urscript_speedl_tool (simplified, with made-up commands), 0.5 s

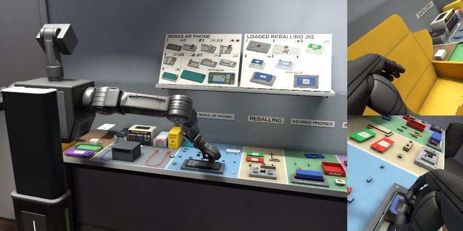R 189 627 1447, 10 93 36, 96 0 -28, 14, tips 14 21 91, 15 57 92, 5 37 56, -8 34 50, -18 34 45. L -786 496 1725, 33 94 5, -72 29 -63, 81, tips 13 10 103, 18 -89 104, 3 -89 105, -11 -90 102, -24 -88 86. Base. Camera 667, 0 26 96, 100 0 0

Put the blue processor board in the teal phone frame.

right: speedl(in_tool([-0.011, -0.001, 0.026, -0.01, 0.00, 0.02]), a=5)
right: rq_move(223)
right: set_thumb([0.000, 0.000, 0.000])
right: set_index([0.000, 0.000, 0.000])
right: set_middle([0.000, 0.000, 0.000])
right: set_ring([0.000, 0.000, 0.000])
right: set_little([0.000, 0.000, 0.000])
left: speedl(in_tool([0.000, 0.000, 0.000, 0.00, 0.00, 0.00]), a=5)
left: rq_move(0)
left: set_thumb([0.000, 0.000, 0.000])
left: set_index([0.000, 0.000, 0.000])
left: set_middle([0.000, 0.000, 0.000])
left: set_ring([0.000, 0.000, 0.000])
left: set_little([0.000, 0.000, 0.000])
set_base([0.000, 0.000, 0.000])
